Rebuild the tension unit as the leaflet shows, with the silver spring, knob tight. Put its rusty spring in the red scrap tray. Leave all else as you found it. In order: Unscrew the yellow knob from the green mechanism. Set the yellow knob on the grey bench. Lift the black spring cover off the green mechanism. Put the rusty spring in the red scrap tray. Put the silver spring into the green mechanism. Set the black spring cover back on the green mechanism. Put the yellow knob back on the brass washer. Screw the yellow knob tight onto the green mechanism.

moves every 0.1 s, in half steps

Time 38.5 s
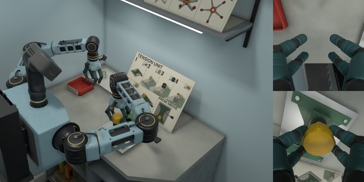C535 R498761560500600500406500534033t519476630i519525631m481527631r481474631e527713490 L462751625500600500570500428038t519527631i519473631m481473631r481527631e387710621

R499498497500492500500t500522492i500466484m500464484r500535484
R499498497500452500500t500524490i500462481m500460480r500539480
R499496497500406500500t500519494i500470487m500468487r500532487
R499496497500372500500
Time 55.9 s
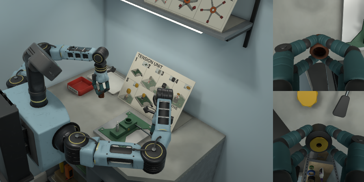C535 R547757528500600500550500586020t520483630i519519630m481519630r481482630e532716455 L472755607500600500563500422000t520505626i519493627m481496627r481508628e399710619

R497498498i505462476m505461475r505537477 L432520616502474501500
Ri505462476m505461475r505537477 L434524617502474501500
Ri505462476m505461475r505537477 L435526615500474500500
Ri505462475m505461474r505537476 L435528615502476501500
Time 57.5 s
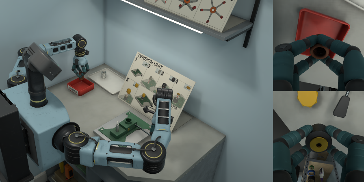C535 R547757528500600500550500586019t520483630i519519630m481519630r481482630e532716454 L438770669500600500591500458000t520505626i519493627m481496627r481508628e378718620

Ri506462475m506461474r506537476
Ri506462475m506461474r506537476
Ri506462475m506461474r506537476
Ri506462475m506461474r506537476
Ri506462475m506461474r506537476 L503498495
Ri506462475m506461474r506537476
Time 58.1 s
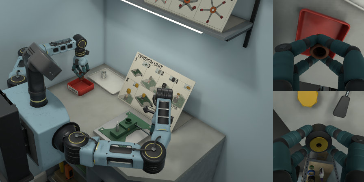C535 R547757528500600500550500586019t520483630i519519630m481519630r481482630e532716454 L439770668500600500591500458000t520505626i519493627m481496627r481508628e378718620

Ri506462475m506461474r506537476
Ri506462475m506461474r506537476
Ri506462475m506461474r506537476
Ri506462475m506461474r507537476
Ri506462475m506461474r507537476
Ri506462475m506461474r507537476 L497502493
Ri506462475m506461474r507537476 L495510489
Ri507462475m507461474r507537476 L493526486
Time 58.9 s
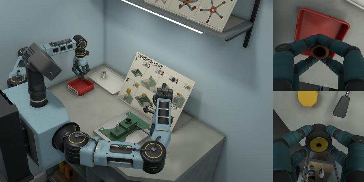C535 R547757528500600500550500586019t520483630i519519630m481519630r481482630e532716454 L439771668500600500591500458000t520505626i519493627m481496627r481508628e378718620

Ri507462475m507461474r507537476 L493540486e490502501
Ri507462475m507461474r507537476 L493550488
Ri507462475m507461474r507537476 L495552489
Ri507462475m507461474r507537476 L496544492
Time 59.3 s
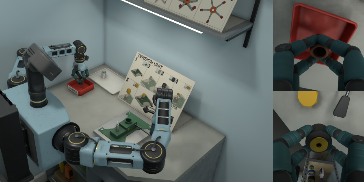C535 R547757528500600500550500586019t520483630i519519630m481519630r481482630e532717454 L438779666500600500591500458000t520505626i519493627m481496627r481508628e376719620

Ri507462475m507461474r507537476 L498534496i500528480r500471479
Ri507462475m507461474r507537476 L497522498t498494497i500519488m500517489r500479487
Ri507462475m507461474r507537476 L498512499t498508503i500500499m500497500r500499499
Ri507462475m507461474r507537476 Lt498518505i500485503m500482504r500514503
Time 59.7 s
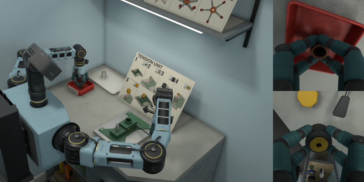C535 R547757528500600500550500586019t520483630i519519630m481519630r481482630e532717454 L437784666500600500591500458000t520506626i519493627m481495627r481508628e376721620

Ri507462475m507461474r507537476 Lt498519505i500481504m500479504r500517503
Ri507462475m507461474r507537476 Lt499518504i500480504m500478504r500518503
Ri507462475m507461474r507537476 Lt500508501i500485502m500483502r500510501
Ri507462475m507461474r507537476 L499498497t500501500i500496500m500495501r500503500
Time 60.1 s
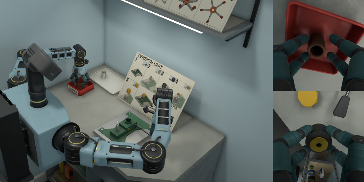C535 R547757528500600500550500586019t520483630i519519630m481519630r481482630e532717454 L437785666500600500591500458034t519526631i519475631m481476631r481524631e376721620

Ri507462475m507461474r507537476 Li500502500m500502500r500499500
Ri507462475m507461474r507537476 L499490497t500498500
Ri507462475m507461474r507537476 L499482497m500504500
Ri507462475m507461474r507537476 L498464499t500499500
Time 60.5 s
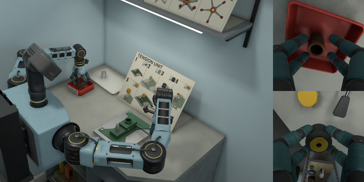C535 R547757528500600500550500586019t520483630i519519630m481519630r481482630e532717454 L437783666500600500591500458034t519525631i519475631m481475631r481524631e376720620

Ri507462475m507461474r507537476 L500448500
Ri507462475m507461474r507537476 L505438503503500499500
Ri507462475m507461474r507537476 L512438511507500497500
Ri507462475m507461474r507537476 L527450525513502494500
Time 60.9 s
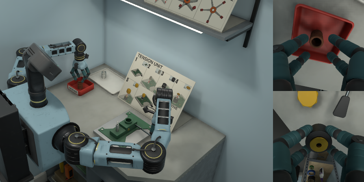C535 R547757528500600500550500586019t520483630i519519630m481519630r481482630e532717454 L438774667501600502591500458033t519524631i519475631m481476631r481524631e376718620

Ri507462475m507461474r507537476 L540466541521504490500
Ri507462475m507461474r507537476 L554484556528504487500
Ri507462475m507461474r507537476 L565498565533504483500
Ri507462475m507461474r507537476 L570506571536506483500e545504504
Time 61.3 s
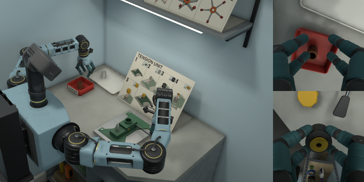C535 R547757528500600500550500586019t520483630i519519630m481519630r481482630e532717454 L447770676508598516590500456033t519524631i519475631m481476631r481524631e382718621

Ri507462475m507461474r507537476 L572506572537506481500e548504501
Ri507462475m507461474r507537476 L571506574538506480500
Ri507462475m507461474r507537476 L570506571538506480500
Ri507462475m507461474r507537476 L565506568537506481500
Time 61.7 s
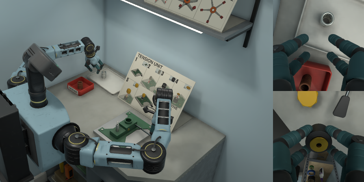C535 R547757528500600500550500586019t520483630i519519630m481519630r481482630e532717454 L460771690519592535588500453033t519524631i519475631m481476631r481524631e391719621

Ri507462475m507461474r507537476 L556506559533506483500
Ri507462475m507461474r508537476 L542504545526504486500
Ri507462475m507461474r508537476 L529502529518502491500
Ri507462475m507461474r508537476
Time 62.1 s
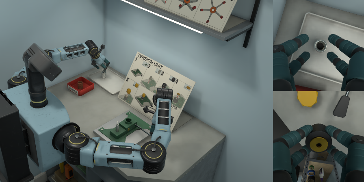C535 R547757528500600500550500586019t520483630i519519630m481519630r481482630e532717454 L469772699527584548587500451033t519524631i519475631m481476631r481524631e398721620

Ri507462475m507461474r508537476 L505500503505500496500
Ri507462475m507461474r508537476
Rt496525488i507462475m507461474r508537476
Ri507462475m507461474r508537476
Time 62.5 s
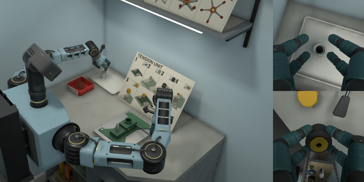C535 R547757528500600500550500586020t520483630i519519630m481519630r481482630e532717454 L470772700528582550587500451033t519524631i519475631m481476631r481524631e398722620

Ri507462475m507461474r508537476
Ri507462475m507461474r508537476 L499504497
Ri507462475m507461474r508537476 L499510494
Ri507462475m507461474r508537476 L500522493
Ri507462475m507461474r508537476 L499532490
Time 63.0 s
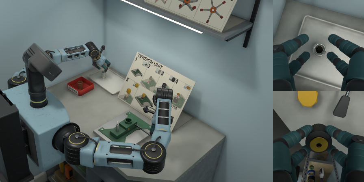C535 R547757528500600500550500586020t520483630i519519630m481519630r481482630e532717454 L470774699528582550587500451033t519524631i519475631m481476631r481524631e398723620

Ri507462475m507461474r508537476 L499542490
Ri507462475m507461474r508537476 L500546493
Ri507462475m507461474r508537477 L499544494
Ri507462475m507461474r508537477 L498538496t500494500i500507500m500506500r500494500
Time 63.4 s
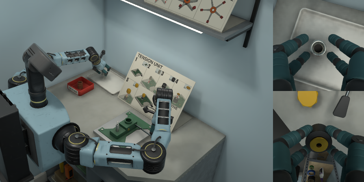C535 R547757528500600500550500586020t520483630i519519630m481519630r481482630e532717454 L470782699528582550587500451033t519524631i519475631m481476631r481524631e398726619

Ri507462475m507461474r508537476 L497528498t500488500i500513500m500512500r500488500
Ri507462475m507461474r508537476 L497518498t500488500m500512500
Ri507462475m507461474r508537476 Lt500496499i500507498m500506498r500494499
Ri507462475m507461474r508537477 Lt500489494i500518491m500518491r500483492
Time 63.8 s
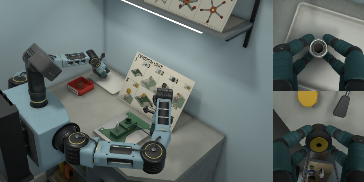C535 R547757528500600500550500586020t520483630i519519630m481519630r481482630e532717454 L470786698528582550587500451014t519515632i519485632m481484632r481516631e399728619

Ri507462475m507461474r508537477 L499502497t500480489i500531481m500532481r500469482
Ri507462475m507461474r508537477 Lt500476485i500535475m500536475r500463475
Ri507462475m507461474r508537476 Lt499478488i500532478r500464475
Ri507462475m507461474r508537476 Lt499480489m500534476r500464474
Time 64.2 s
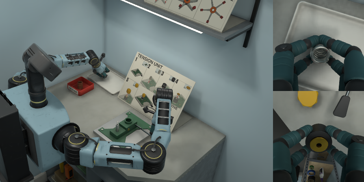C535 R547757528500600500550500586020t520483630i519519630m481519630r481482630e532717454 L470786698528582550587500451000t520506626i519495626m481491628r481513630e399728619

Ri508462475m507461474r508537477 Li500526482m500531478r500465476
Ri508462475m507461474r508537477 L498498499
Ri508462475m507461474r508537477 L498490499
Ri508462475m507461474r508537477 L498480499e502486501
Ri508462475m507461474r508537477 L499462494
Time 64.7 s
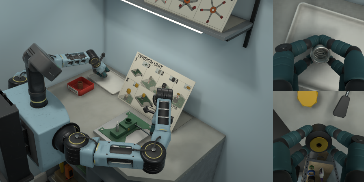C535 R547757529500600500550500586020t520483630i519519630m481519630r481482630e532717454 L470785699528582550587500451000t520506626i519495626m481491628r481513630e399727619

Ri508462475m507461474r508537477 L500446486500502500500
Ri508462475m507461474r508537477 L503436466499506502500
Ri508462475m507461474r508537477 L508434445497510501500
Ri508462475m507461474r508537477 L513440420496514502500
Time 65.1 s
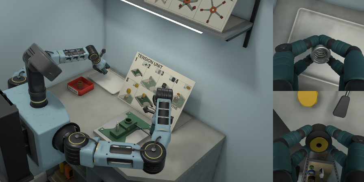C535 R547757528500600500550500586020t520483630i519519630m481519630r481482630e532717454 L471776694529582549586500448000t520506626i519496626m481491628r481513630e394722620

Ri508462475m507461474r508537477 L517448399495516504500
Ri508462475m507461474r508537477 L522454385495520504500
Ri508462475m507461474r508537477 L524458379492520504500e472480503
Ri508462475m508461474r508537477 L522464373492522504500e483480501
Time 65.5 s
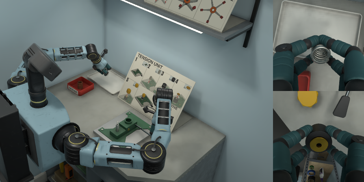C535 R547757528500600500550500586020t520483630i519519630m481519630r481482630e532717454 L475767675533584543580500439000t520506626i519496626m481491628r481513630e386719621

Ri508462475m508461474r508537477 L524470367492522504500e488480499
Ri508462475m508461474r508537477 L525476362494522506500
Ri508462475m508461474r508537477 L527480359494520506500
Ri508462475m508461474r508537477 L526484356493520507500
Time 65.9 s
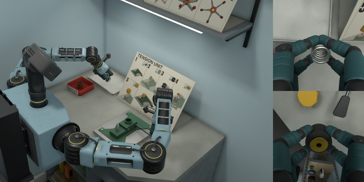C535 R547757528500600500550500586020t520483630i519519630m481519630r481482630e532717455 L479763652535586536571501430000t520506626i519496626m481491628r481513630e384716621

Ri508462475m508461474r508537477 L527484355493522507500
Ri508462475m508461474r508537477 L527484355494522506500
Ri508462475m508461474r508537477 L527486355494522506500e542490499
Ri508462475m508461474r508537477 L526486356494522506500e551484496
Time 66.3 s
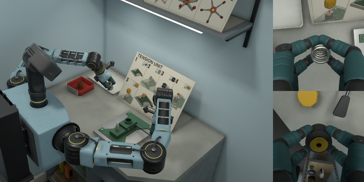C535 R547757528500600500550500586020t520483630i519519630m481519630r481482630e532717455 L484761626536588529562501421000t520506626i519496626m481491628r481513630e388715621

Ri508462475m508461474r508537477e501498503 L527484355494522506500
Ri508462475m508461474r508537477 L527486355494520506500
Ri508462475m508461473r508537476 L527484355494520506500
Ri508462475m508461473r508537476 L526488356496522507500
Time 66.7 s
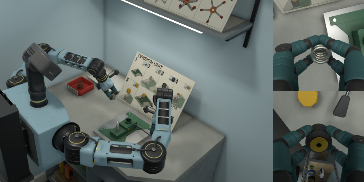C535 R547757528500600500550500586020t520483630i519519630m481519630r481482630e532716454 L490758601536590522552500414000t520506626i519496626m481491628r481513630e399711619

Ri508462475m508461474r508537477 L525488358496522507500
Ri508462475m508461474r508537477 L525492362496522507500
Ri508462475m508461474r508537477 L523494369496520507500
Ri508462475m508461474r508537477 L521498379496520507500
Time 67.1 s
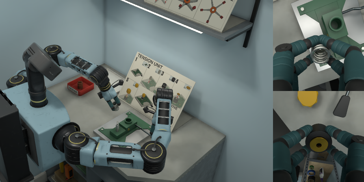C535 R547757528500600500550500586020t520483630i519519630m481519630r481482630e532716454 L494757577535592516540501408000t520506626i519496626m481491628r481513630e415710614

Ri508462475m508461474r508537477 L517500396497518505500e566492462
Ri508462475m508461474r508537477 L513502422498514503500
R497498501i508462475m508461474r508537477 L507500450
Ri508462475m508461474r508537477 L503498473
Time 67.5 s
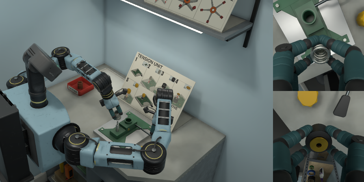C535 R547757528500600500550500586020t520483630i519519630m481519630r481482630e532717455 L498757561533594512532501405000t520506626i519496626m481491628r481513630e425709609

Ri508462475m508461474r508537477 L498498489498502499500
Ri508462475m508461474r508537477
Ri508462475m508461474r508537477
Ri508462475m508461474r508537477
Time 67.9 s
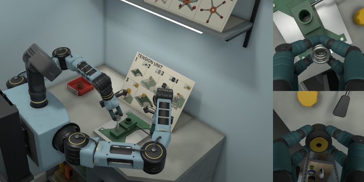C535 R547757528500600500550500586020t520483630i519519630m481519630r481482630e532717455 L498757560534594511531500405000t520506626i519496626m481491628r481513630e425709608

Ri508462475m508461474r508537477
Ri508462475m508461474r508537477
Ri508462475m508461474r508537477 L496500502
Ri508462475m508461474r508537477
Ri508462475m508461474r508537477
Ri508462475m508461474r508537477
Ri508462475m508461474r508537477
Ri508462475m508461474r508537477
Ri508462475m508461474r508537477
Ri508462475m508461474r508537477 L497498501499500502500
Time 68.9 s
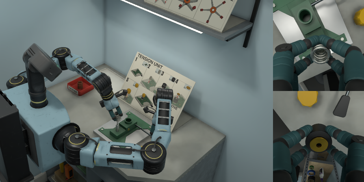C535 R547757528500600500550500586020t520483630i519519630m481519630r481482630e532717455 L498757560534594511531500405000t520506626i519496626m481491628r481513630e425709608

Ri508462475m508461474r508537477 L497498501498500506500
Ri508462475m508461474r508537477 L499498502497500512500
Ri508462475m508461473r508537476 L499500502493500522500
Ri508462475m508461473r508537476 L499502504491500528500
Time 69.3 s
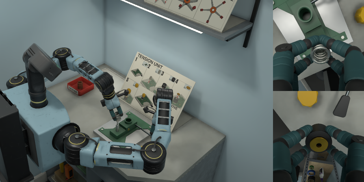C535 R547757528500600500550500586020t520483630i519519630m481519630r481482630e532717455 L498758560527596509531500405000t520506626i519496626m481491628r481513630e427709607

Ri508462475m508461474r508537477 L499506504489500531500
Ri508462475m508461474r508537477 L499512504490500529500
Ri508462475m508461474r508537477 L501520503492500523500
Ri508462475m508461473r508537476 L499528502496500514500
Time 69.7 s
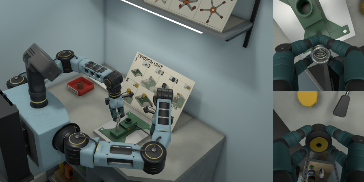C535 R547757528500600500550500586020t520483630i519519630m481519630r481482630e532717455 L498760561509600503531500405000t520506626i519496626m481491628r481513630e431711604

Ri508462475m508461473r508537476 L497536501
Ri508462475m508461474r508537477 L497540501
Ri508462475m508461474r508537477 L497542501500500500500
Ri508462475m508461474r508537477 L497542501
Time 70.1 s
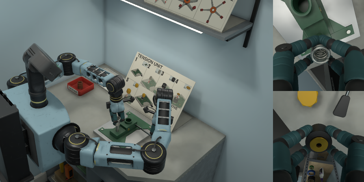C535 R547757528500600500550500586020t520483630i519519630m481519630r481482630e532717455 L498767561506600502531500405000t520506626i519496626m481491628r481513630e432715604

Ri508462475m508461473r508537476 L497540501
Ri508462475m508461473r508537476 L496536499t499488493i500523484e499514502
Ri508462475m508461474r508537477 L496530499e502510501
Ri508462475m508461474r508537477 L496522499t499491495i500520487m500527482r500468479e503506499
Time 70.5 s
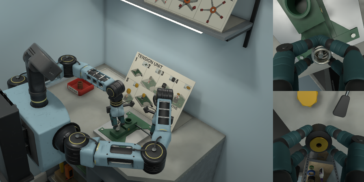C535 R547757528500600500550500586020t520483630i519519630m481519630r481482630e532716454 L498774561506600502531500405000t520503625i519498625m481492628r481513630e432717604

Ri508462475m508461474r508537477 L495514497t499502501i500505498m500512494r500483491
Ri508462475m508461473r508537476 L495506497t499515505i500486505m500492502r500503500
Ri508462475m508461473r508537476 Lt499521506i500478506m500484503r500510501
Ri508462475m508461474r508537477 Lt499522505i500476506m500482503r500511501
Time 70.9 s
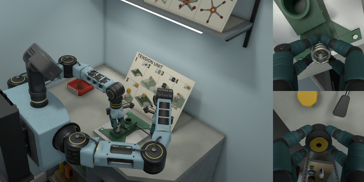C535 R547757528500600500550500586020t520483630i519519630m481519630r481482630e532717454 L498776561506600502531500405009t520514629i519489628m481487629r481516630e432718604

Ri508462475m508461474r508537477 Lt499516503i500479503r500511501
Ri508462475m508461474r508537477 Lt499505501i500493501m500494501r500505501
Ri508462475m508461473r508537476 Lt499499500i500499500m500499500r500501500
Ri508462475m508461473r508537476 L499496502t500496499i500504500m500501500r500499500
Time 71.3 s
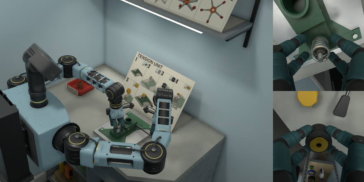C535 R547757528500600500550500586020t520483630i519519630m481519630r481482630e532717455 L498776561506600502531500405038t519527632i519473631m481474631r481525631e432718604

Ri508462475m508461473r508537476 L497488501
Ri508462475m508461474r508537477 L497476501
Ri508462475m508461474r508537477 L497460501t500499500m500501500
R494498501i508462475m508461474r508537477 L496446502
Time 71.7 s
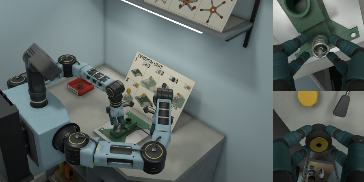C535 R547757528500600500550500586020t520483630i519519630m481519630r481482630e532717455 L498772561506600502531500405032t519524631i519476631m481475631r481525631e431716604

R489498505500498500500i508462475m508461473r508537476 L493436507500498500500
R481498511500494500500i508462475m508461473r508537476 L484438520499496502500
R469498518500490500500i508462475m508461473r508537476 L474446543499492502500
R455500528500486500500i508462475m508461474r508537477 L461458565501486503500
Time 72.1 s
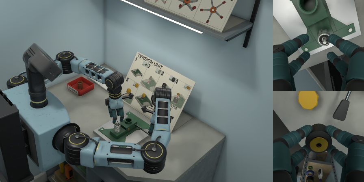C535 R545757530500600500548500588020t520483630i519519630m481519630r481482630e532717456 L496762564506600502533500406032t519524631i519476631m481476631r481525631e429712606

R441500538500482500500i508462475m508461474r509537477 L449470586501482503500e436484541
R431500545500478500500i508462475m508461473r509537476e502498540 L440478600499480504500
R423500550500476500500i508462475m508461473r509537476e501492549 L436482606498478503500
R417502553500474500500i508462475m508461473r509537476 L435484608498478503500
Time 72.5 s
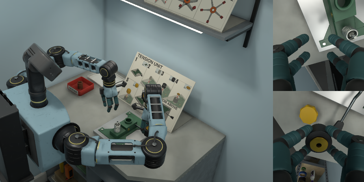C535 R534757537500600500537500593020t520483630i519519630m481519630r481482630e533716462 L486757581504600502544500410032t519524631i519476631m481476631r481525631e416710614

R414502553502474501500i508462475m508461474r509537477 L437484609499478504500
R414502553502472501500i508462475m508461474r509537477 L438482608499478504500
R416502554502472501500i508462475m508461473r509537476 L438482608499478504500
R417502553500472500500i508462475m508461473r509537476 L436484606499478504500
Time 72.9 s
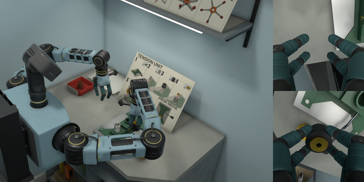C535 R519758547500600500521500598020t520483630i519519630m481519630r481482630e532716473 L476754600503600501556499417032t519524631i519476631m481476631r481525631e401711619

R418502551500472500500i508462475m508461473r509537476 L437484609501478503500e433496510
R424502548500474500500i508462475m508461474r509537477 L438484603501478503500
R431502543502476501500i508462475m508461474r509537477 L445484593501480503500
R442504536502478501500i508462475m508461473r509537476 L455488574499484502500
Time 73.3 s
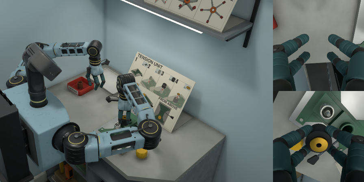C535 R505758556501600500504500600020t520483630i519519630m481519630r481482630e529716484 L465751618501600500566499425032t519524631i519476631m481476631r481525631e389711621

R453504527502482501500i508462475m508461473r509537476 L468492551501490503500
R468502519502486501500i508462475m508461473r509537476 L480494530501494503500
R479502510502490501500i508462475m508461474r509537477 L491496513
R488500504i508462475m508461474r509537477
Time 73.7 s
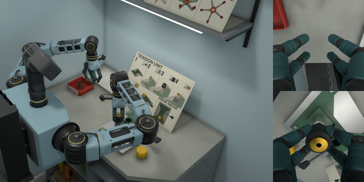C535 R498759560500600500495500600020t520483630i519519630m481519630r481482630e527716490 L460750626500600500570500428032t519524631i519476631m481476631r481525631e386711621

Ri508462475m508461473r509537476
Ri508462475m508461473r509537476
Ri508462475m508461473r509537476
Ri508462475m508461473r509537476
Ri508462475m508461474r509537477
Ri508462475m508461474r509537477
Ri508462475m508461473r509537476
R501500496i508462475m508461473r509537476 L502498494
